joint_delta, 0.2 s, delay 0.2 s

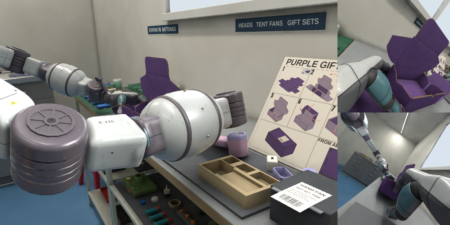R joints 77 52 -48 76 140 -76 -88, 738 -261 65, -1 63 -78, 0 78 63, 32, tips 22 21 153, 22 94 155, 9 54 92. L joints 94 57 -90 102 140 -4 -1, 749 101 28, -2 -88 -47, -100 5 -5, 119, tips 24 20 150, 30 -132 153, 6 -124 155. Torso joints 392. Base. Camera 283 -1086 368, 44 86 -26, 88 -47 -6

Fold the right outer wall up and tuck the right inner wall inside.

R493489500521487525512499t500500500i500499500m500500499 L493500507500498501496494t498483505i500508502m500500500 B500500500
